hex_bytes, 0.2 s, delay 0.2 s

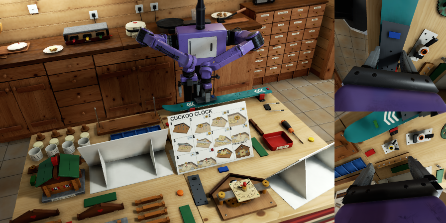R 74 870 1434, 0 100 0, 100 0 7, 94. L 190 996 1578, 0 100 0, 25 0 -97, 55. Base. Camera 1078, -4 57 82, 100 6 0

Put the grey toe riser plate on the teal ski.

8008008008008008000008007FF82D800800800848800800800
